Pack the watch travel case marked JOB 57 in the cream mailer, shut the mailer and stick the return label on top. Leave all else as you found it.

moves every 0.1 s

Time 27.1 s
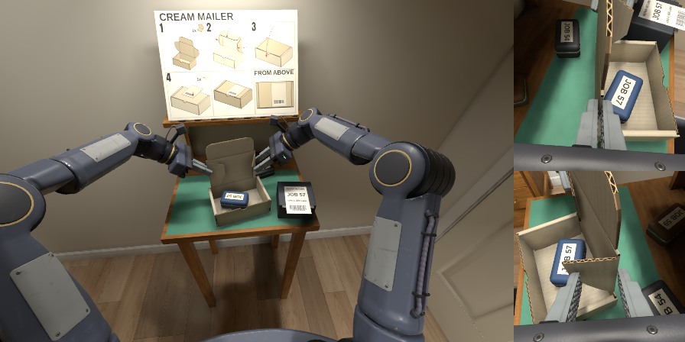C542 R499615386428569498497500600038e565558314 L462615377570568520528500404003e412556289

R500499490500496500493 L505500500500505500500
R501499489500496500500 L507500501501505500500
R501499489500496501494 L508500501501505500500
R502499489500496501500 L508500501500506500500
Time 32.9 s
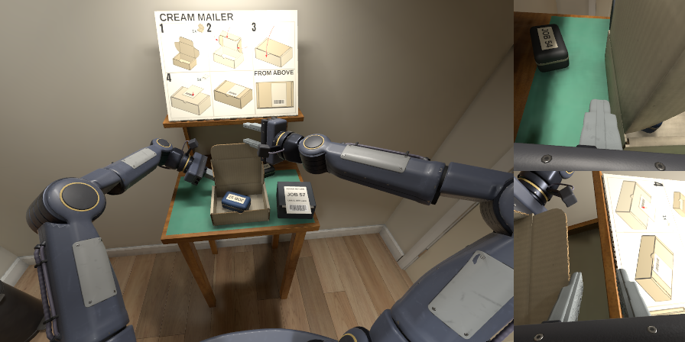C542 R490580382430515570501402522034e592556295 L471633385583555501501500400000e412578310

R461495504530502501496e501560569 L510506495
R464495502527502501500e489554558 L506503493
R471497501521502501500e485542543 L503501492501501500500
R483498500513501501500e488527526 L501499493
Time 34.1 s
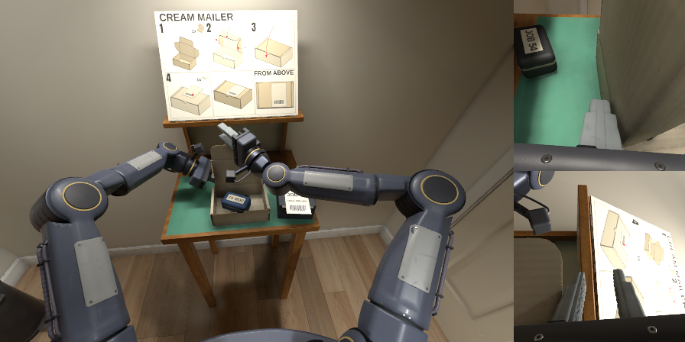C542 R473579384432483571503402480030e589581321 L474635383583555498497500400000e413578310

R501507500500499500500
R501506497
R501505494
R501505490 L500499499
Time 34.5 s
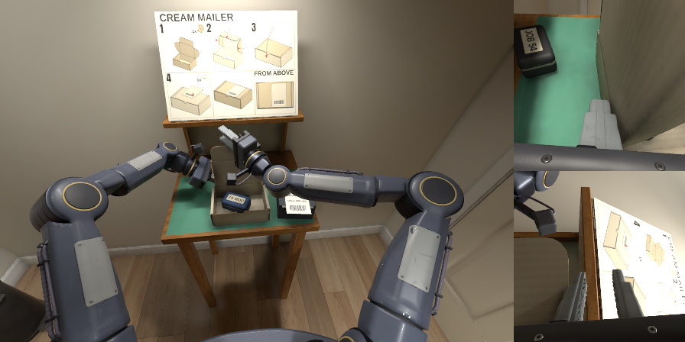C542 R474581383431483571503402479028e589582322 L474635383583555498497500400000e413578310

R502505487
R502506485 L500499499
R502508485
R502511486497500500500
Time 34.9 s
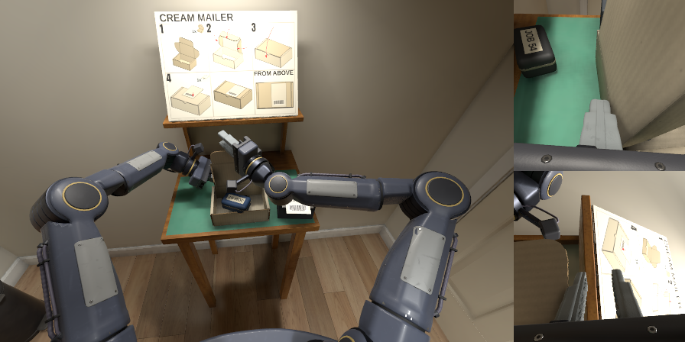C542 R474581377431483571503402479026e590581320 L474635383583555498497500400000e413578311

R502513487496500500500
R502516489494500499500
R502518491492499499500
R501521493489499499500
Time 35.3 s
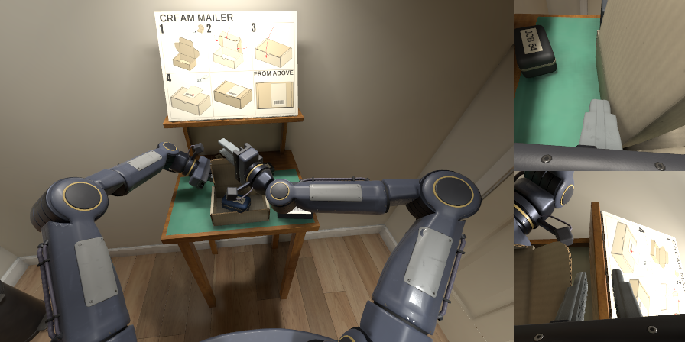C542 R475586373431490572502401487028e591578318 L474635383583555498497500400000e413578311

R501523495487500499508
R501519495487500499500
R501518495487500498514
R501515492485500498500
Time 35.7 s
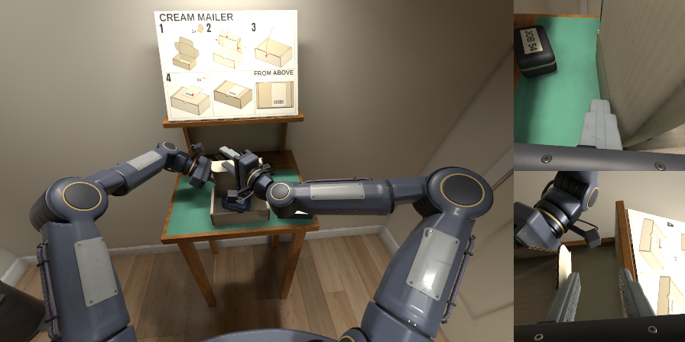C542 R475594371431505572499400506042e591573315 L474635383583555498497500400000e413578310

R502512488483500498505
R502510485481500498500
R502510485481500497505
R502511487480500497500
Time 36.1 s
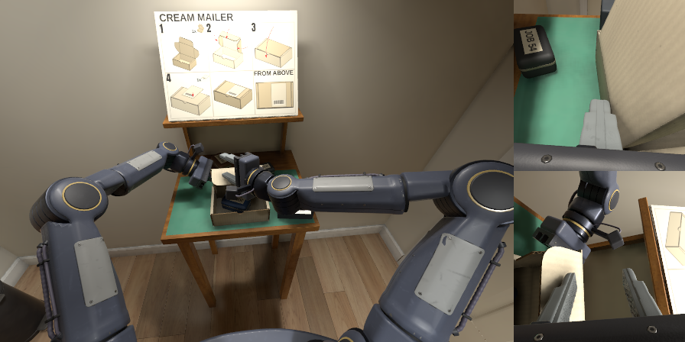C542 R476598365432525568496405531050e588561306 L474635383583555498497500400000e413578310

R502512488480500497503
R501512490482500497500
R501512492485500497500
R501511494487500498500e482482482
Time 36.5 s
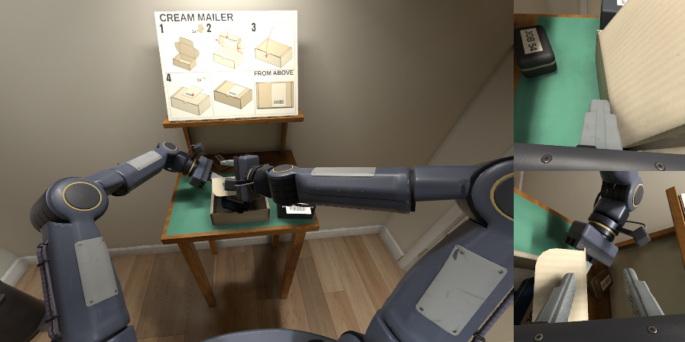C542 R476603362432543560493415553052e581548294 L474635383583555498497500400000e413578311

R502510496488500498500e489492492
R502510497489500498500e500503505
R502511497489500498500
R502514496488500498493
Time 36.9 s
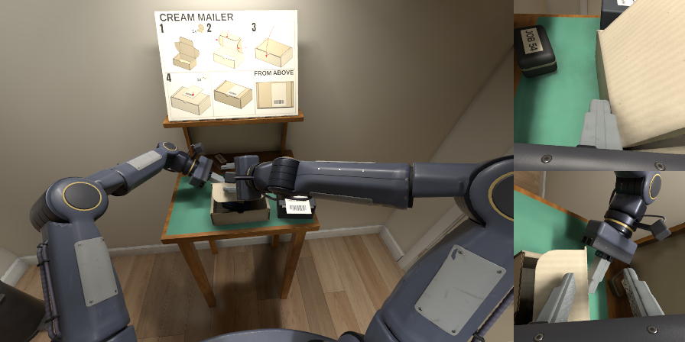C542 R477606360433553552492426566052e580548293 L474635383583555498497500400000e413578311

R501517496485500497500
R501518496485500497481
R501518496488500498500
R501519497493500499495
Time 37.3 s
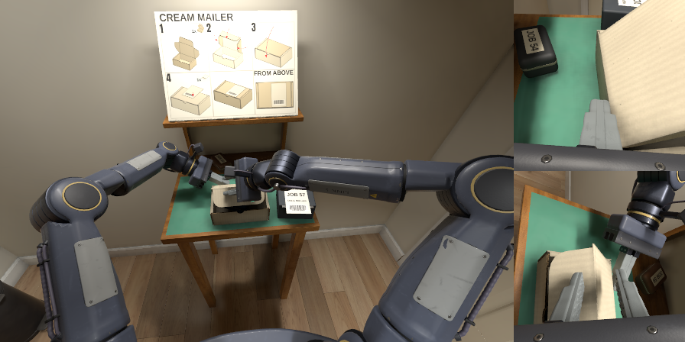C542 R477612358435564540490440579031e584555302 L474635383583555498498501400000e413578311

R501518499497500499500
R501515501
R501513501
R501512500
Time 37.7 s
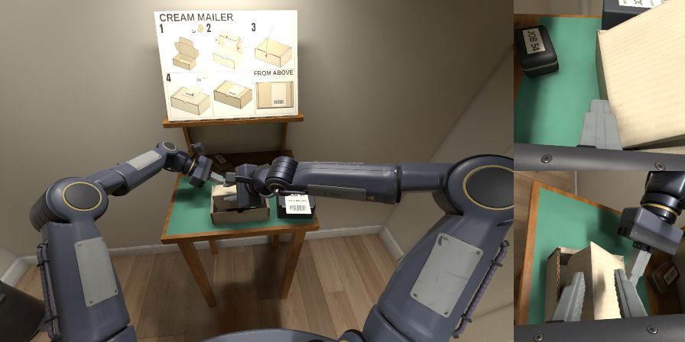C542 R477618356435565538489442581032e584556304 L474635383583555499498501400000e413578311

R501512500
R501512500501501499497
R501512500
R501510499
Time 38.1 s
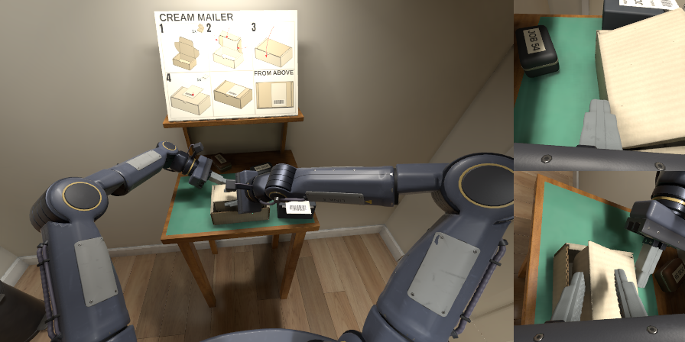C542 R477622355435566538489442581031e583556303 L474635383583555499498501400000e413578310

R501508498
R501506497502500500505
R502506494
R502506492501500500507
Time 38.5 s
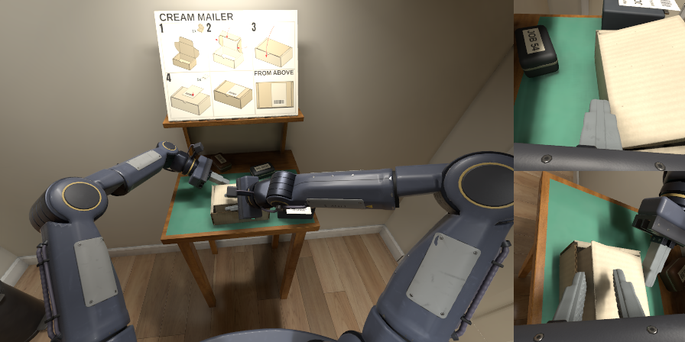C542 R478625353435566539489442581030e581554302 L474635383583555498498500400000e413578310

R501508491501500500500
R501510491
R501512492
R501514494
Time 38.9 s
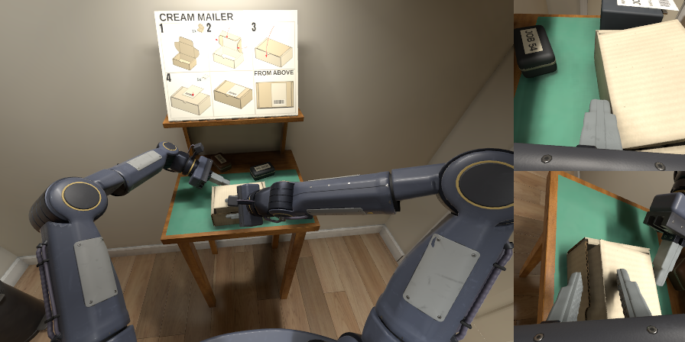C542 R478629350435565539489441580037e578551300 L474635383583555498497500400000e413578310

R500515496
R500514496
R501512497
R501509498
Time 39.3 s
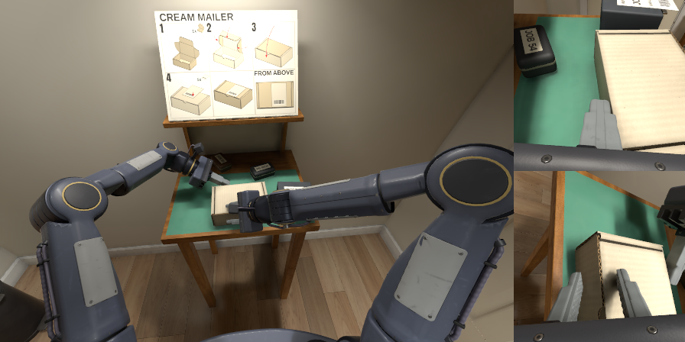C542 R478635349435565539489441580037e573549299 L474635383583555498497500400000e413578310

R501506499
R500503499
R500503499
hold
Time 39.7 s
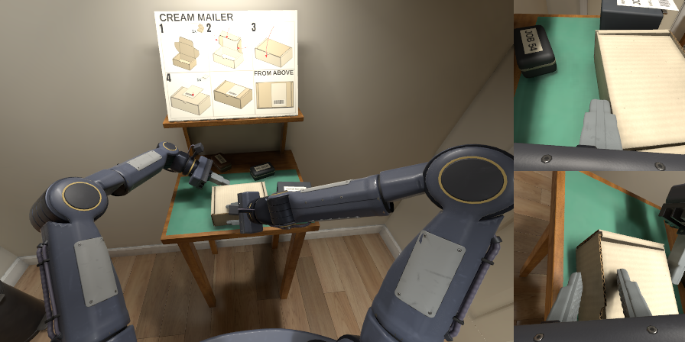C542 R478635349435565540489441580038e574550301 L474635383583555498497500400000e413578310

hold
R502498496502500500500 L500497500500498502500
R507493492505500500497 L500493500499497503500
R519487488510500501500 L500488501499495505500
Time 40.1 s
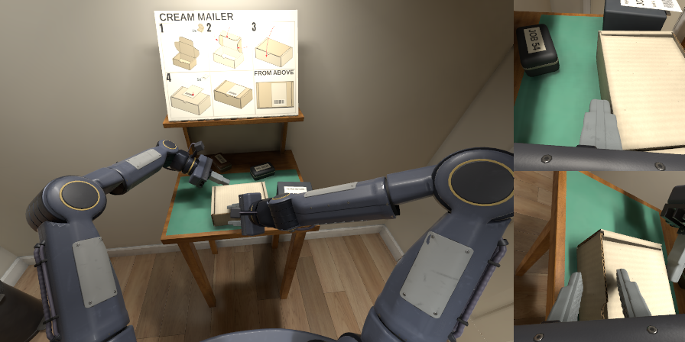C542 R480633347435563543489437577036e578552301 L474634383582558500500499400000e413576309

R530483487515500502495 L499485500499493507500
R540485488518500504500e552517478 L498484498499492509500
R545487489518500504500e551518471 L498486494499491509500
R546490489517500503500e548519465 L497489490499492509500
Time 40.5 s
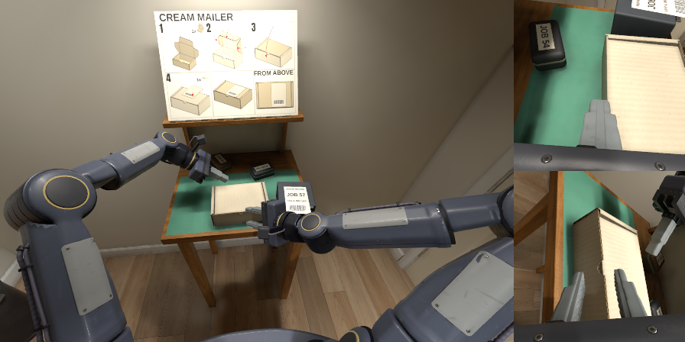C542 R496628343432548556493420560032e597557292 L473628382574567508512498401000e416567304

R546490490518500503500e547523460 L497491486499492508500
R547493491518500503495e550535458 L497491485499492508500
R549496493519500503500e558555454 L496489486499491509500
R551500497519500503500e559576449 L497486490499491510500
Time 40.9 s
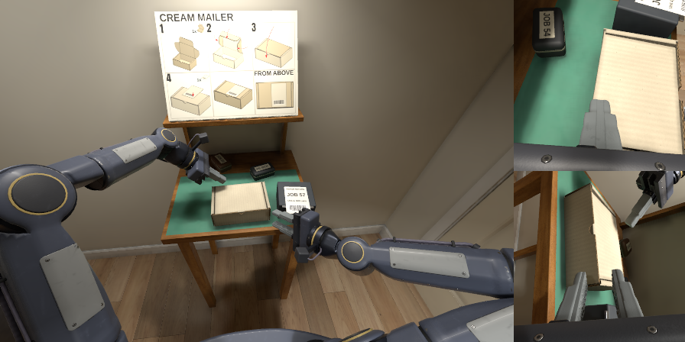C542 R516626340430529566496407538027e618571275 L472624377564576515524499403000e418557296

R550505502519500503500e551591446 L498484494498491510500
R541507504516500503497e532584452 L498485497499493507500
R530507504512500502500e517566463 L498489499499495505500
R516504501506500501500e506539478 L497494499499497503500
